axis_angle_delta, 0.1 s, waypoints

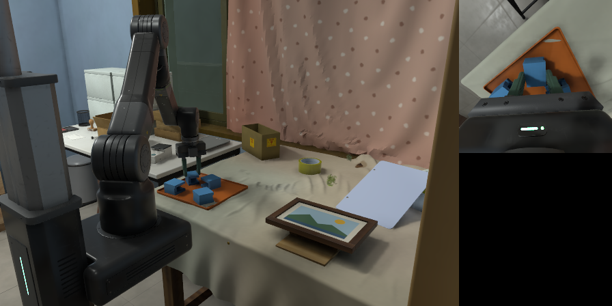R 524 219 48, 0 0 -100, 85 -53 0, 43. Base. Camera -461 -758 572, 74 59 -31, 62 -79 -2

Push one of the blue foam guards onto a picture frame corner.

position: 0.0 0.0 0.8; rotation: 0.40 -0.92 -0.04 0.3; gripper: 3.7
base: 0.0 0.0 0.0
